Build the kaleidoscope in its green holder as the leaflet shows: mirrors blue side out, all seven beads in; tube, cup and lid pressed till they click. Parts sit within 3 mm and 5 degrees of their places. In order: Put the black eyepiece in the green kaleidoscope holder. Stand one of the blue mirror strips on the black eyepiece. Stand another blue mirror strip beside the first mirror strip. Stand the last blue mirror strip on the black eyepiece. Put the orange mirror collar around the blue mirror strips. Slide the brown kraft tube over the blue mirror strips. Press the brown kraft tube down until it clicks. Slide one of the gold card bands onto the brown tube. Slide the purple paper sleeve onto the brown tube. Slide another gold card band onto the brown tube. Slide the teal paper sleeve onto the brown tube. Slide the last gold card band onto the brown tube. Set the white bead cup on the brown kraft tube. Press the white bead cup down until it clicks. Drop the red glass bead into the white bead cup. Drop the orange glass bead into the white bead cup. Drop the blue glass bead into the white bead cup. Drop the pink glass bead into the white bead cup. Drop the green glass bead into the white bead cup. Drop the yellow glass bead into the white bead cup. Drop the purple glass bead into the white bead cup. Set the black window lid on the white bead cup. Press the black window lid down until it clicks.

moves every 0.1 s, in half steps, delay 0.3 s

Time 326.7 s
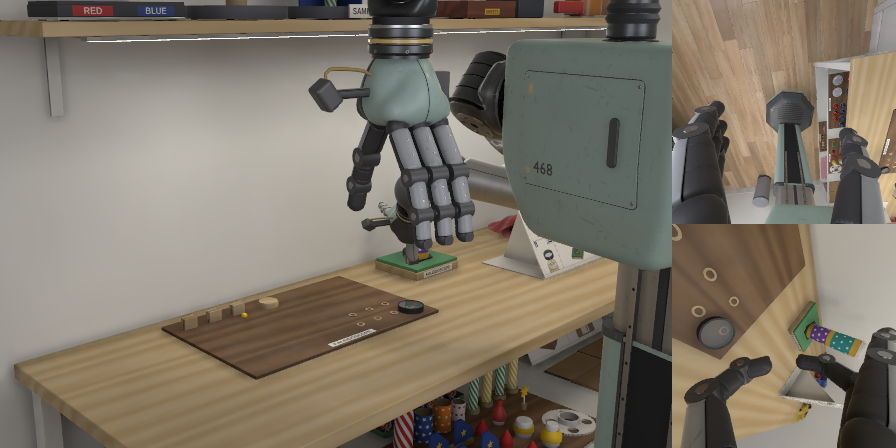C516 R530627672498567574472428564024t500478628i523599632m500520631r477595636e612590605 L512551441500600500448500586126t500576645i523426647m500426647r477426647e584470418

R464518461495468466500e450564461
R462518463495468466500e445560460
R460518466493466467500e441558458
R457516472491466469500e434556455
R454518475489466469500e426554453
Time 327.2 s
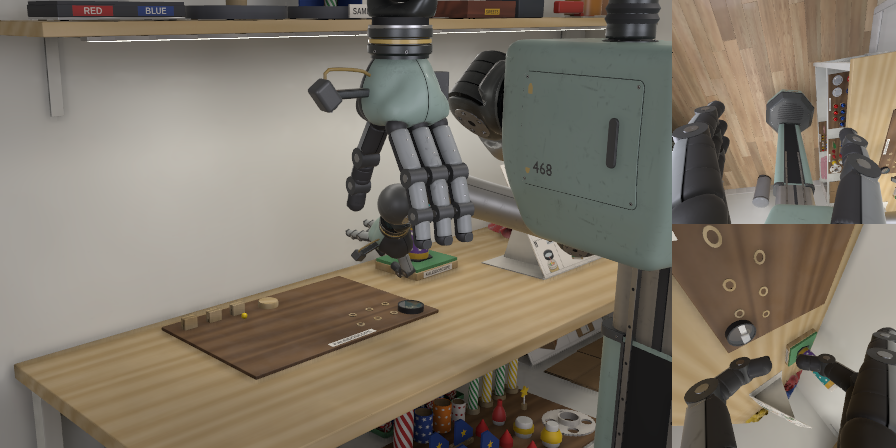C516 R521633660497570571433446550024t500478628i523599632m500520631r477595636e603600601 L512551441500600500448500586126t500576645i523426647m500426647r477426647e584470418

R454518479489466469500e423548457
R450518479487464470500
R447516484488464472500
R445516486486466474500
R442516491484466474500
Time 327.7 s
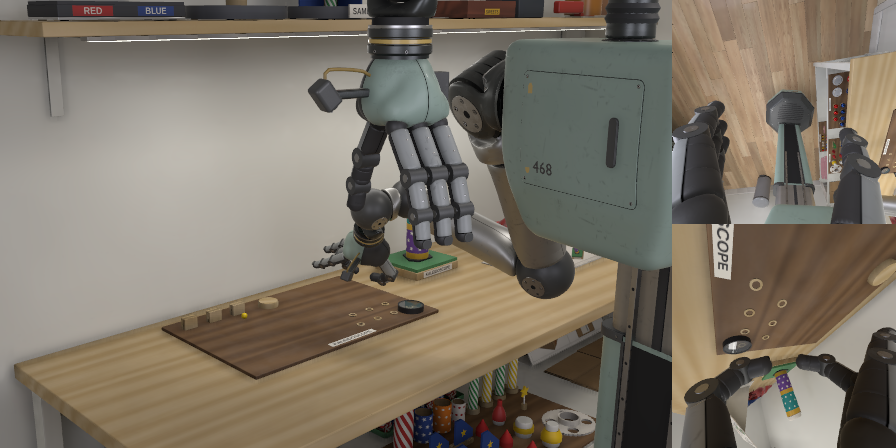C516 R508638651497577563407475527024t500478628i523599632m500520631r477595636e584615589 L512551441500600500448500586126t500576645i523426647m500426647r477426647e584470418

R440516493482464474500
R441516497480464477500
R437516498479462479500
R436516502479462481500
R434516508477464483500
